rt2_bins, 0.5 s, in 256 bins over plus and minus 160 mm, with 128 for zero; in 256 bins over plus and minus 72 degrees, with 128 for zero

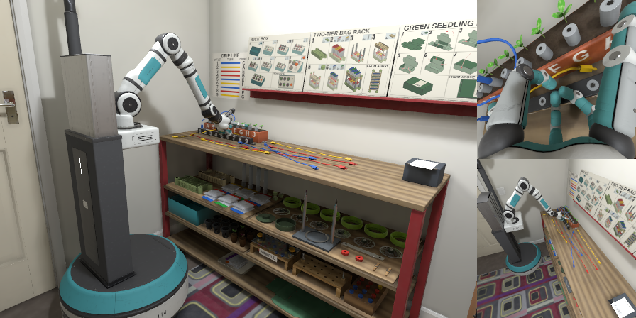R 732 -15 836, 83 12 -54, -54 -9 -84, 9, tips 0 -14 133, 112 -36 130, 7 8 131, -8 9 131, -112 -37 129. Base. Camera -623 -1312 1173, 71 65 -27, 68 -74 2

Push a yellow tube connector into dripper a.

0 132 128 128 128 128 128 218 128 128 128 128 128 128 129 131 129 128 130 129 128 128 128 128 128 128
